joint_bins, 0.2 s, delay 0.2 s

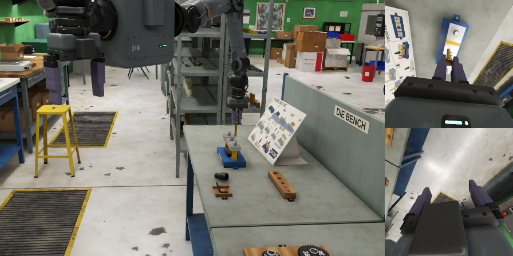R joints 2 127 -6 115 -70 32 118, 353 -497 561, 0 0 -100, 0 -100 0, 94. L joints 3 108 -83 107 -10 2 -131, 87 613 212, 0 -1 -100, -68 -73 1, 17. Torso joints 708. Base. Camera 1008 -969 730, -58 76 -29, 79 61 3

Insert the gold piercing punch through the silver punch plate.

128 128 128 128 128 128 128 255 127 126 126 125 132 129 124 0 128 128 128 128
